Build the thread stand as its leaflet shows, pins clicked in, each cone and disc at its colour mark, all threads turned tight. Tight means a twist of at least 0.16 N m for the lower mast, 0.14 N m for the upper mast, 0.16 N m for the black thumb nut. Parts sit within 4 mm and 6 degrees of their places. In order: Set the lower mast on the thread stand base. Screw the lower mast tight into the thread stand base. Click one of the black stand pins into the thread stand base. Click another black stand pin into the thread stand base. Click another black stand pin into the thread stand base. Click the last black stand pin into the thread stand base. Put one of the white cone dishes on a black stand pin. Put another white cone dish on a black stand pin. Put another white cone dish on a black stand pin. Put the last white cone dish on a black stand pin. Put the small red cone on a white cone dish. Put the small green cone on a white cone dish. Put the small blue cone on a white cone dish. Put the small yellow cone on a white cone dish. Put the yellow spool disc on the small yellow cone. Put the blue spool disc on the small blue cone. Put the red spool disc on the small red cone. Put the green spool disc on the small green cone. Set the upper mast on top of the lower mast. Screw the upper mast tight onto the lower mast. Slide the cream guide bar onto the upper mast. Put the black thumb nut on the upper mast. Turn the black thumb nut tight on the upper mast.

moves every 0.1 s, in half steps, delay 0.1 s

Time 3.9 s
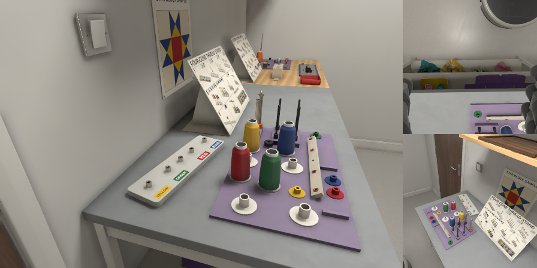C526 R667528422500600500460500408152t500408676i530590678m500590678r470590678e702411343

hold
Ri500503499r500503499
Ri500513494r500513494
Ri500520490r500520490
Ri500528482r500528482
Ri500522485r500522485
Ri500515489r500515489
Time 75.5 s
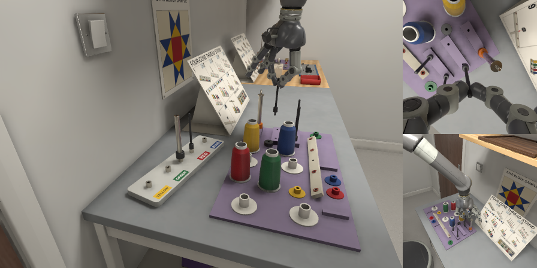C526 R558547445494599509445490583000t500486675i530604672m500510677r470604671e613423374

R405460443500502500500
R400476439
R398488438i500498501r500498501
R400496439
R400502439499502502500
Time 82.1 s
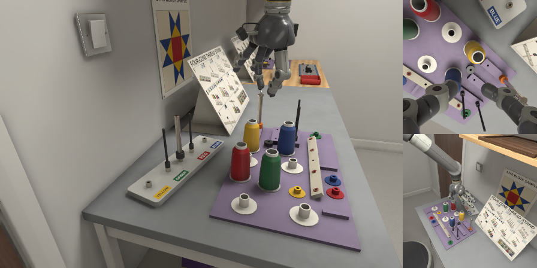C526 R546545418496599510469489594031t500472676i530624657m500526678r470622659e608418358

R607530539501508498500
R596536534501508498500
R572536524500506500500
R546532515500504500500
R521520507
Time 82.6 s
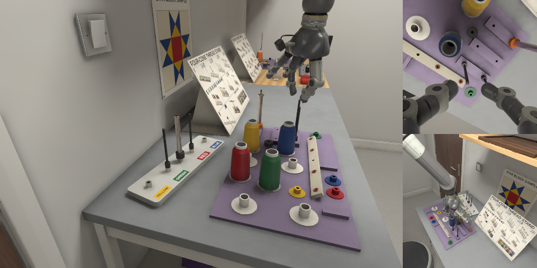C526 R571554426497599510475490596031t500472676i530624657m500526678r470622659e616416363

hold
hold
hold
R500510500t500504500m500496500r500503497
R500522500m500495500
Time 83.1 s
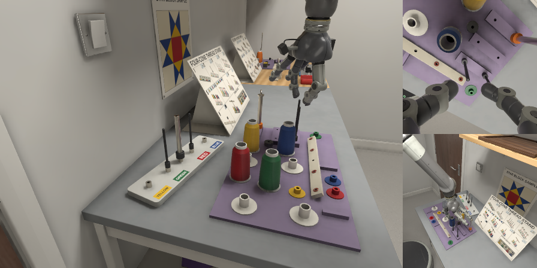C526 R573556427497599510475490596031t500472676i530624657m500526678r470622659e616417364

R500530500t500504500m500495500
R500532500t500504500m500495500r500503497
R500532500t500504500m500495500
R500528500t500504500m500495500e491512520
R500522500500500500500t500504500m500495500
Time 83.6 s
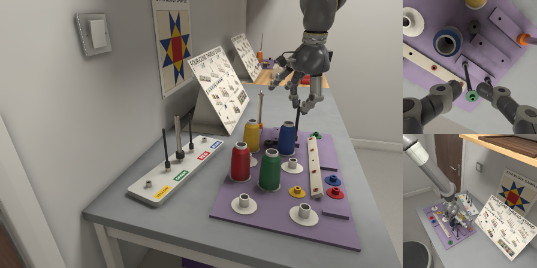C526 R573564427497599510475490596017t500478676i530624657m500519678r470621660e612420368

R503514499t500504500m500495500
R500508500t500504500m500495500
Rt500504500m500495500
R500500500t500504500m500495500
Rt500504500m500495500
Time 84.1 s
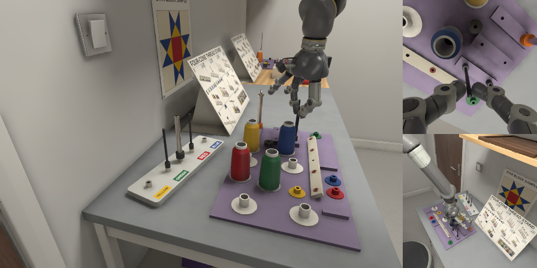C526 R573567427497599510475490596005t500483676i530624657m500512678r470621660e611421370

Rt500501500m500498499
Rt500506498i500497503m500489495r500502498
Rt500512495i500493506m500480490r500498501
Rt500516492i500493506m500475486r500494504
R500496500i500492506m500476487r500493505
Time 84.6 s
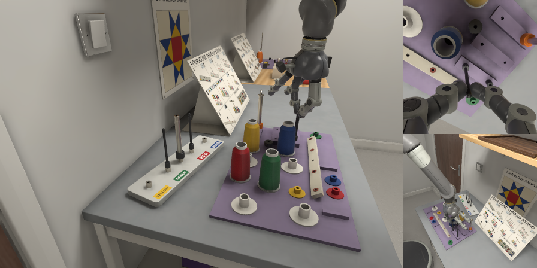C526 R573567427497599510475490596001t500485676i530621661m500509678r470617663e611421370

R500474500t500516492i500492506m500475487r500495503
R498448499500498500500t500516493i500492506r500498501
R486422498500490500500i500492505r500501499
R470408498500482500500i500492505r500503498
R448410500500472500500i500492505
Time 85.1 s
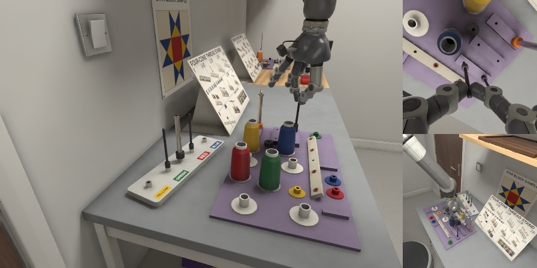C526 R571554427497599510470490595000t500486675i530609669m500509677r470604673e616417365

R431422499498464499500i500492505
R414444503499460497500i500492504
R401464504501460498500
R394482503500460500500
R392494505499460502500i500497501r500503498
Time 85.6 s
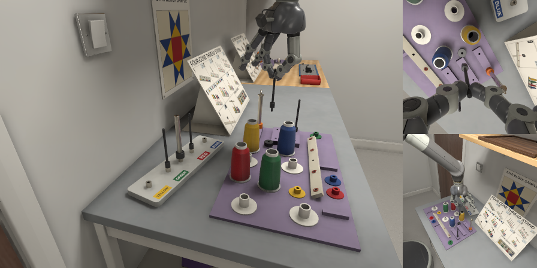C526 R548537427494599508439490579000t500486675i530598675m500509677r470605672e615416363

R392506509499464502500
R391518511500468500500
R387528511500480500500
R386536513501492503500
R393546518
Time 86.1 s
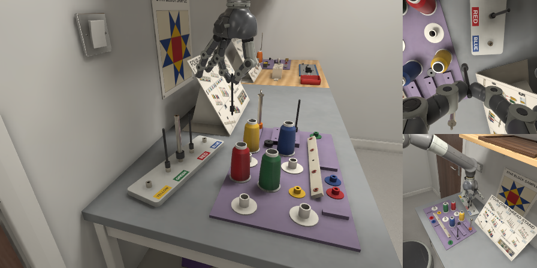C526 R518541429493600505420491559000t500486675i530595676m500509677r470605672e598430372

R407554520
R438552518501500503500
R472544516
R494524510
hold
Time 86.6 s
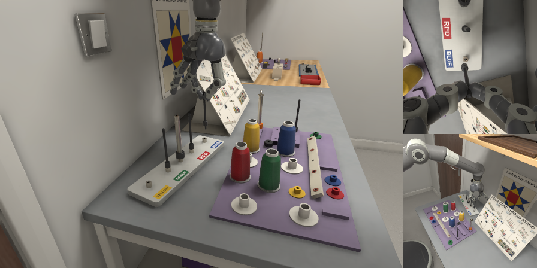C526 R500554433493600505419491558000t500486675i530595676m500509677r470605672e583451378

hold
hold
R498508499
R494516498
R494522498
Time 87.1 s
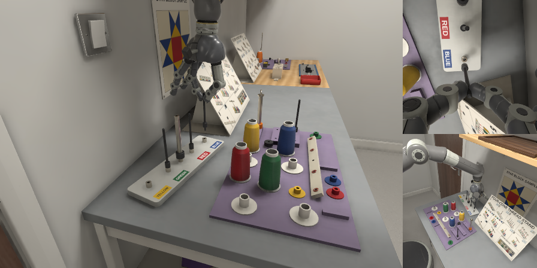C526 R500556434492599506419490558000t500486675i530595676m500509677r470605672e583451379

R496520500
R498516499
R500512500
R500512500
R500512500
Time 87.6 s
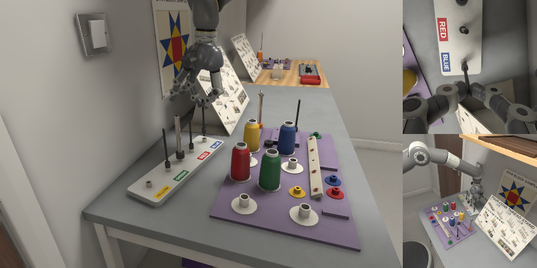C526 R499560433492599506419490558000t500486675i530595676m500509677r470605672e581454379

R500510500
R500506500
R500504500
hold
hold
R501508498
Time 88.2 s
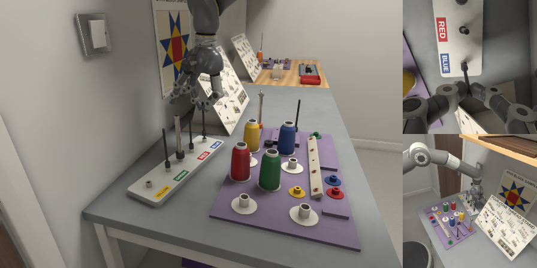C526 R499562433492599506419490558000t500486675i530595676m500509677r470605672e581455380

R503516499
R503522499
R501524498
R501524498
R501526498
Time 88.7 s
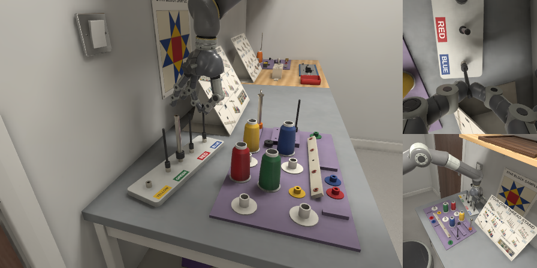C526 R499564433491599506420489558000t500486675i530595676m500509677r470605672e580455380

R502524501
hold
R503514499
R503506499
R503502499
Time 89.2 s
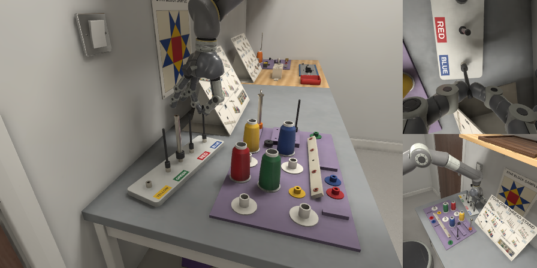C526 R499565433491599506420489558000t500486675i530595676m500509677r470605672e580456380

R500498500
hold
R500500500
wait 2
Rt500508497m500487495r500502499
Rt500501500m500499500r500501500
Rt500498500m500501500
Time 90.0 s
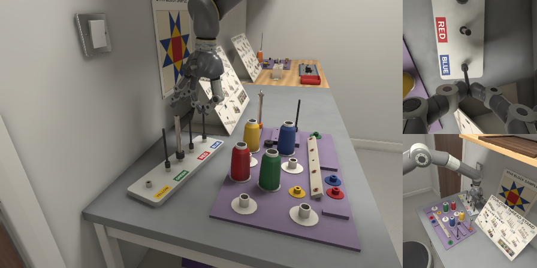C526 R499565433492599506419490558000t500485675i530595676m500509678r470605672e580456380

R499498497t500497500m500502500
R489494480t500496499m500503499
R481488462t500492500i500508496m500510500r500506496
R493480445t500488500i500518490m500515500r500512491
R516472442t500491500i500520488r500509493e520448474
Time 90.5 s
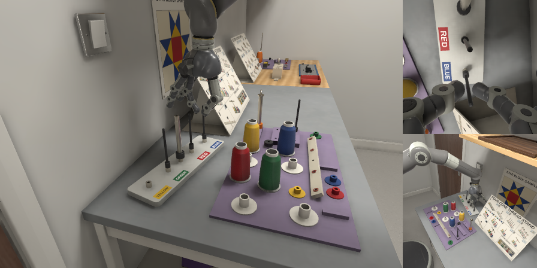C526 R497563427492599506419490558013t500479675i530599674m500516678r470607671e579454378

R557468457t500494500i500518488r500513490
R591468475i500513490r500512490
R609470494498508499500i500509493r500510492
R612474506499516497500
R610480516499524497500i500503498
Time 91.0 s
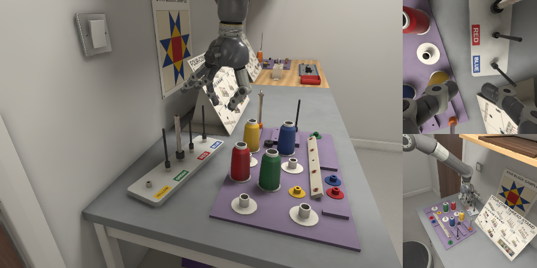C526 R517555420491599507422489562031t500472675i530623659m500526678r470618663e592435371

R608484521498528499500i500501499r500505496
R608484528498530499500
R606486531499532497500r500505496
R603488534499532497500r500504496
R601490538499532497500r500503497
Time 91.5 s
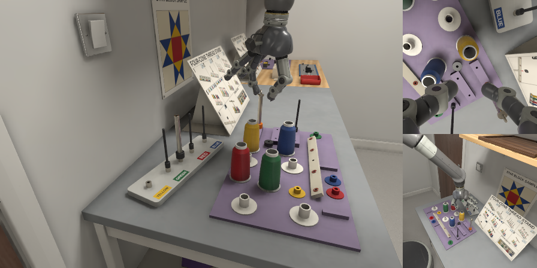C526 R547551427494599509442489581031t500471675i530624657m500526678r470622659e607422368

R601494543499532497500
R599498544498530499500
R593506548500526500500
R581516549501522498500
R549528538501516498500
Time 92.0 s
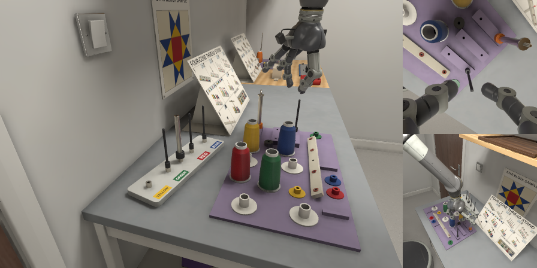C526 R574550439496599510467490594031t500471675i530624657m500526678r470624657e617418368

R523532523501510498500
R507520509500506500500
R501506503500502500500
hold
R498500499
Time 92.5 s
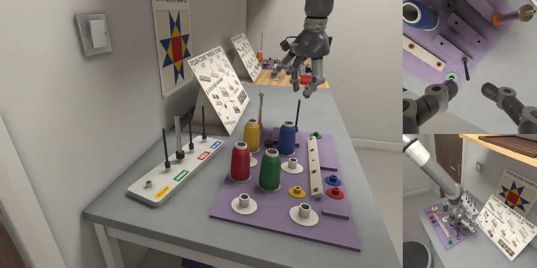C526 R579556444497600509473490596031t500471675i530624657m500526678r470624657e617421373

hold
hold
R500508500t500504501m500495500
R498516499
R498524499m500495500
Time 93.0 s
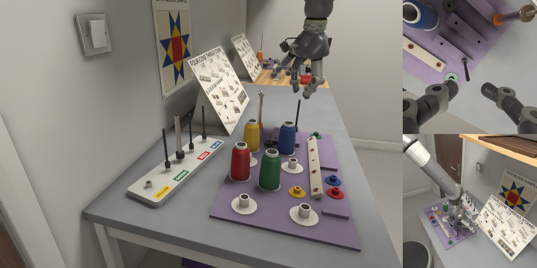C526 R579557444497600510473490596028t500473676i530624657m500525678r470624657e616421373

R500526500t500505500m500495500
R501526498t500506500m500495500
R500524500t500506500m500495500
R500524500t500506500m500495500
R500522500t500506500m500495500
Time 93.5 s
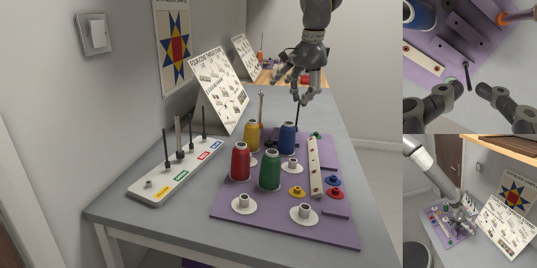C526 R579564443498600509473490596014t500480676i530624657m500517678r470624657e614424377

R500514500t500506500m500495500
R500508500t500506500m500495500
R500504500t500506500m500495500
Rt500501499m500498499
Rt500506497i500497503m500489495r500497503
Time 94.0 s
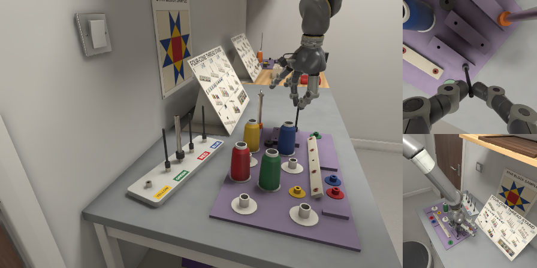C526 R578567444497600510473490596003t500487677i530624657m500513679r470624657e613425378

Rt500512494i500493506m500479490r500493506
R500502500t500517492m500474487
Ri500492506r500492506
R500496500i500492506r500492506
R500478500i500492506r500492506
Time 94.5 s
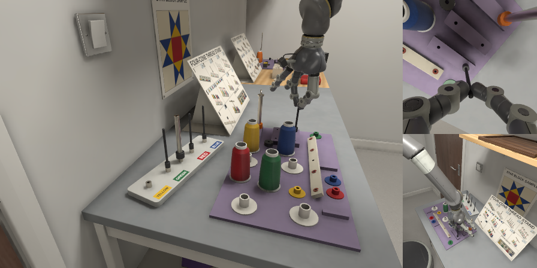C526 R578567444497600510473490596000t500487675i530616664m500511678r470616664e613426378

R499452497i500492505r500492505
R487426490i500492505r500492505
R468412482i500492505r500492505
R444416468i500492505r500492505
R423430457
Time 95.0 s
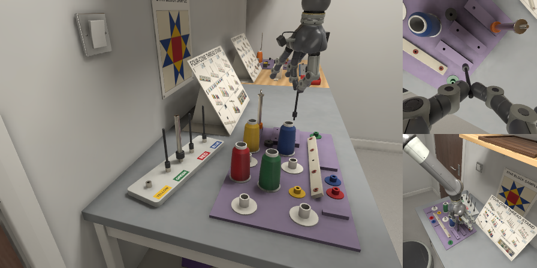C526 R574550441497599510473489596000t500487675i530604672m500511678r470604672e616419370

R411448448
R404462445
R400474443e473504482
R400482443
R399490440
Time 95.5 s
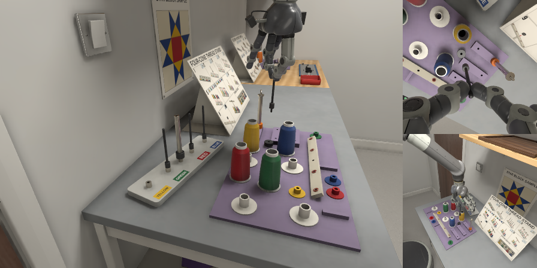C526 R548538426497599510473490596000t500487675i530600675m500511678r470600675e612417361

R397496440
R397500440
R399504440
R401508441
R400510443
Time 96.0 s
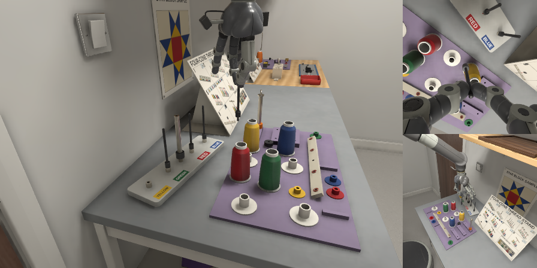C526 R521538409498600510473490596000t500487675i530600675m500511678r470600675e599423357

R401514441
R401518441
R400520443501502503500
R400524443
R403528442
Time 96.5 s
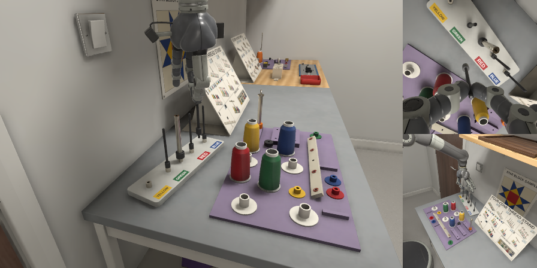C526 R493542393498599510474490596000t500487675i530600675m500511678r470600675e582436353

R404532445
R409534449
R416536452
R437534463
R462530477
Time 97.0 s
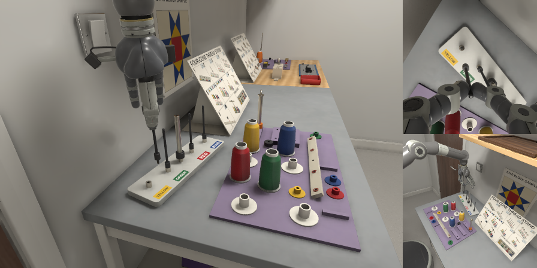C526 R468551378498599510474490596000t500487675i530600675m500511678r470600675e564458347

R482516490499500502500
hold
hold
hold
R497508501
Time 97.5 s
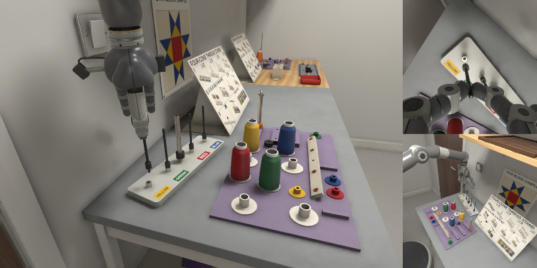C526 R465554376497599510474490596000t500487675i530600675m500511678r470600675e561466346

R494516500
R493522497
R494522498
R498516499
R500512500
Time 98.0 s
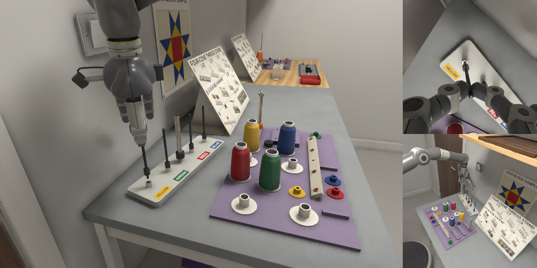C526 R463559375497599510474490596000t500487675i530600675m500511678r470600675e559470346

R500512500
R500512500
R500510500
R500506500
R500504500
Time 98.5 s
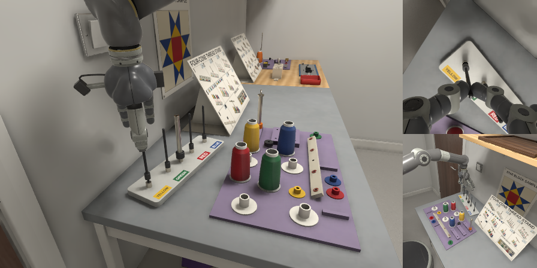C526 R463562375497599510474490596000t500487675i530600675m500511678r470600675e559471347

hold
hold
hold
R500510500
R500518500
R502522501
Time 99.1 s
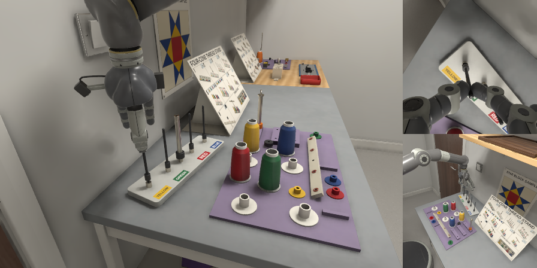C526 R463563375497599510474490596000t500488675i530600675m500511678r470600675e559471347

R502522501
R503526499
R501528498
R500524500
hold
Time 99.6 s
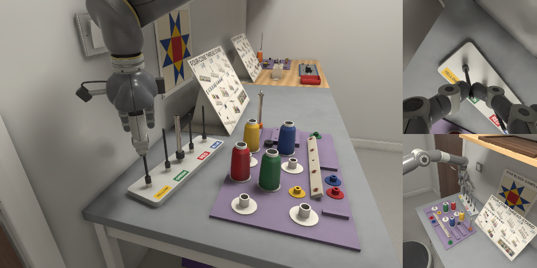C526 R463565375497599510474489596000t500488675i530600675m500511677r470600675e559472347

R502516501
R502510501
R502504501
R502500501
hold
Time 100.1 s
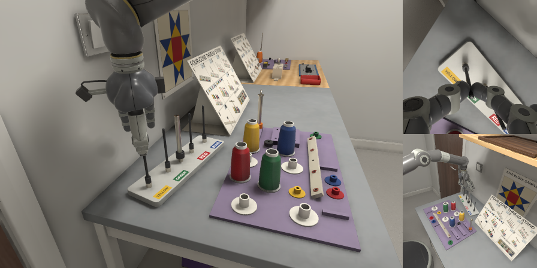C526 R463565375497599510474490596000t500488675i530600675m500511677r470600675e559472347

R500502500
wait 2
Rt500508497m500487495
Rt500499500m500499500
Rt500498500m500501500
R500498500t500497500m500502500
R502480501t500497500m500503500
R507458503t500492500i500507496m500508500r500507496
R530444512t500484500i500514491m500516500r500514491
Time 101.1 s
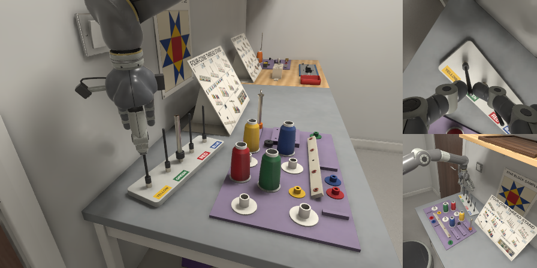C526 R464562376497599510474490596007t500484675i530600675m500514678r470600675e559471347

R556446521t500481500i500515490m500519500r500515490
R576460532500498500500i500514490r500514490
R589478537t500491500i500513490r500513490e556410521
R597492538499490497500
R600500542499480497500t500498500i500506495r500506495
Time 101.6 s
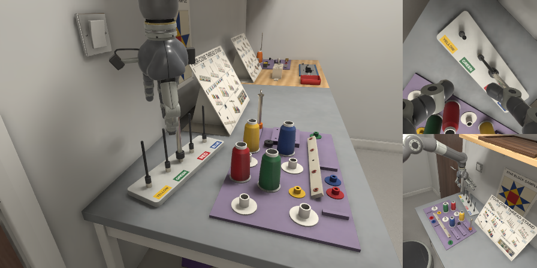C526 R482552383496599510472489596045t500465676i530620661m500534678r470620661e570448349

R601508543497474497500
R600516540497472497500
R598524541497470497500i500501499r500501499
R594530539496468498500
R590540538498468499500
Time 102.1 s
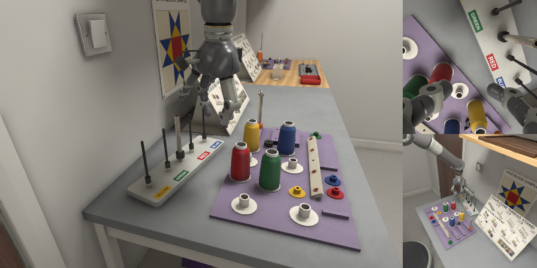C526 R509556395496600507447492585047t500464676i530624657m500534678r470624657e587433357

R587550535499470497500
R575564529499472497500
R555576523499476497500
R536572517499482497500
R517556507498488499500
